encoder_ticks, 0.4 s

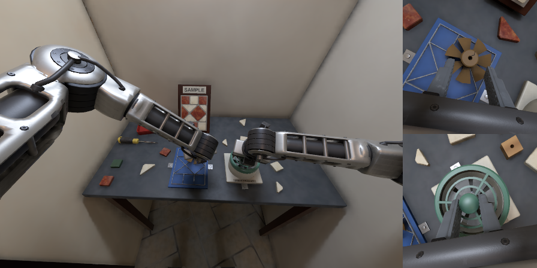R joints 64 45 -87 120 -140 88 97, 428 -174 92, 43 -14 -89, -33 -94 -1, 27. L joints 97 2 -128 99 -124 68 126, 462 20 78, 55 14 -83, 24 -97 0, 46. Torso joints 470. Base. Head 0 45. Camera 118 1 526, 71 0 -70, 0 -100 0
2779,2562,1053,3416,451,3045,3147,27,3153,2073,589,3179,642,2820,3487,46,470,0,0,2048,2047,2560

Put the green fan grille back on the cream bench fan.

2775,2563,1054,3405,470,3032,3136,17,3155,2074,591,3177,647,2820,3483,46,468,0,0,2048,2047,2560
